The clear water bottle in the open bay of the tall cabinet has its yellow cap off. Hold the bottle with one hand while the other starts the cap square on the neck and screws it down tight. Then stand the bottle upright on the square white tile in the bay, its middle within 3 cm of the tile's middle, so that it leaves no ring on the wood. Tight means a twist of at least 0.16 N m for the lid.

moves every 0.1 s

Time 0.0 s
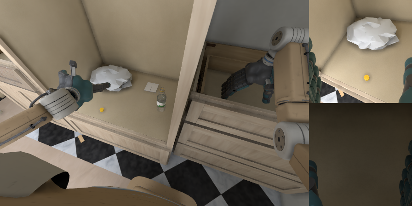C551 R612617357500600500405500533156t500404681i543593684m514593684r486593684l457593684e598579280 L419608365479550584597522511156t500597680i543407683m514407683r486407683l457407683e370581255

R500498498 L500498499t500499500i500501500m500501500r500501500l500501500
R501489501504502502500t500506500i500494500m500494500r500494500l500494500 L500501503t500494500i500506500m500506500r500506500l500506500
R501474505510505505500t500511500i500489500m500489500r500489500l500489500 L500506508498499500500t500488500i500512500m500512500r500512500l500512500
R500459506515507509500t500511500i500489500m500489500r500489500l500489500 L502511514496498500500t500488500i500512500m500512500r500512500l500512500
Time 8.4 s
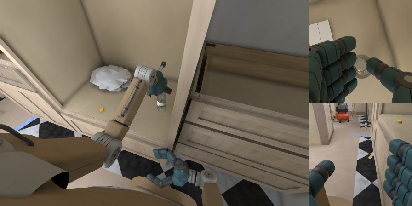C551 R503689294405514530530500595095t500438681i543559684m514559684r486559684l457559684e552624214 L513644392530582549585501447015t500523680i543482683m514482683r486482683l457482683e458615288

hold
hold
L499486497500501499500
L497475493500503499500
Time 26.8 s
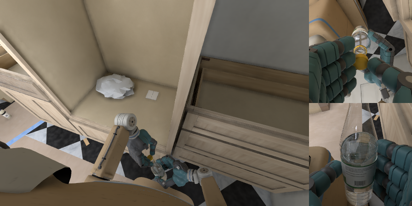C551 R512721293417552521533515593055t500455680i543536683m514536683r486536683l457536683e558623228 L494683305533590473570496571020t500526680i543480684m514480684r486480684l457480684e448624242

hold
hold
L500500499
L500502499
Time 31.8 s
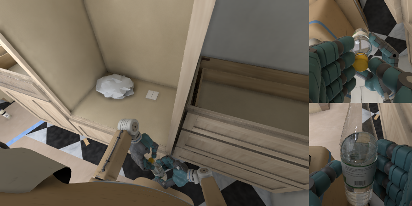C551 R512721293417553521533515593055t500455680i543536683m514536683r486536683l457536683e558623228 L496691303533590473570496571022t500528681i543480684m514480684r486480684l457480684e450624241

L500499499t500499500m500501500r500501500
Lt500493497i500503498m500503498r500503498l500503498
L500500499t500486495i500506498m500506498r500506498l500506498
Lt500480492i500508497m500508497r500508497l500508497
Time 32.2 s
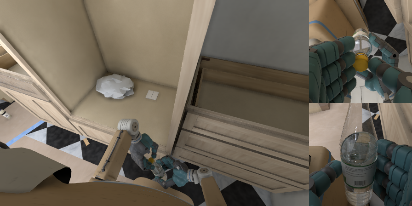C551 R512721293417553521533515593055t500455680i543536683m514536683r486536683l457536683e558623228 L496691303533590473570496571021t500527680i543480684m514480684r486480684l457480684e450624241

L500500499t500482493
Li500508497l500508497
Lm500508497r500508497
L501499499
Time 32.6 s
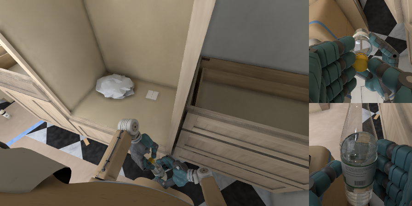C551 R512721293418553520533515593055t500455680i543536683m514536683r486536683l457536683e558623228 L496692303533590473570496571020t500526680i543480683m514480683r486480684l457480683e450624241

L501500499
hold
hold
hold
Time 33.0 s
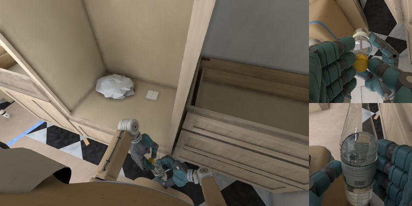C551 R512721293418553520533515593055t500455680i543536683m514536683r486536683l457536683e558623228 L496692303533590473570496571020t500526680i543480683m514480683r486480683l457481683e451624241

L500500498503507497500
L500500498509522493500
L500499499513534490500
L501499499515538489500
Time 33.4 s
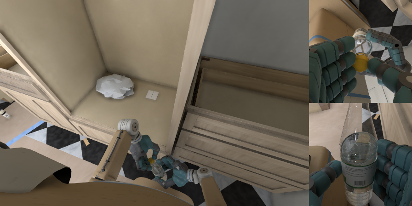C551 R512721293418553521533515593055t500455680i543536683m514536683r486536683l457536683e558623228 L496692303533590473589479540020t500526680i543481683m514481683r486480683l457481683e450624241

L501500499515538489500
L501500498514538489500
L500500498514538489500
L500500499515538488500
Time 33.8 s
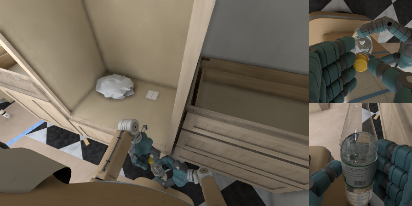C551 R512721293418553521533515593055t500455680i543536683m514536683r486536683l457536683e558623227 L496692303533590473590461480020t500526680i543481683m514481683r486481683l457481683e451624241

L500500499515538488500
L500499499514538489500
L501499499514538489500
L501500499515538489500
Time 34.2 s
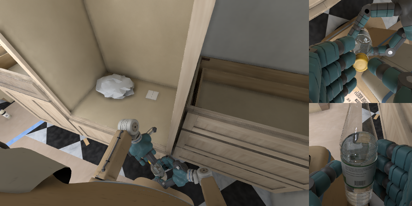C551 R512721293418553521533515593055t500455680i543536683m514536683r486536683l457536683e558623227 L496692303534590473554458427020t500527680i543481683m514481683r486481683l457481683e450624241

L501500498515537489500
L500500498514537489500
L500499499514538489500
L500499499514538489500
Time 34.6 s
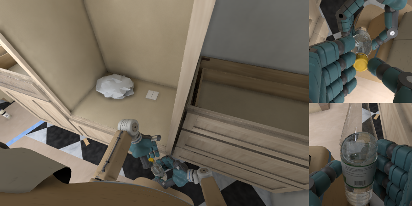C551 R512721293418553521533515593055t500455680i543536683m514536683r486536683l457536683e558623227 L496692303534590473498472404020t500526680i543481683m514481683r486480683l457481683e451624241

L501500499514538489500
L500500499514538489500
L500500499514538489500
L500499499514537489500
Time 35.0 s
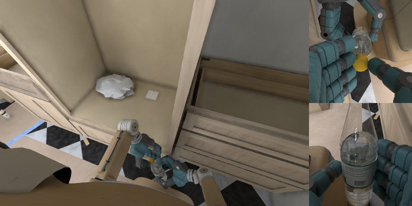C551 R512721293418553521533515593055t500455680i543536683m514536683r486536683l457536683e558623227 L496692303534590473442497419020t500527680i543481683m514481683r486480683l457481683e450624241

L500499499514537489500
L500500499515538489500
L500500499515538489500
L501500498514538490500
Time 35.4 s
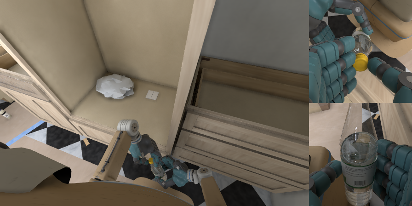C551 R512721293418553521533515593055t500455680i543536683m514536683r486536683l457536683e558623228 L496692303534590473409524465020t500526680i543481683m514480683r486480683l457481683e450624240

L500500499514538490500
L500500499513533491500
L500500499509524493500
L500499499506517495500
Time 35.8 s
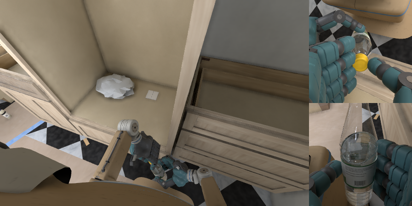C551 R512721293418553521533515593055t500455680i543536683m514536683r486536683l457536683e558623228 L496692302534590473408538512020t500526680i543481683m514480683r486480683l457481683e450624241

L500500499506515496500
L500500499506515496500
L501500499506514497500
L500500499506514497500
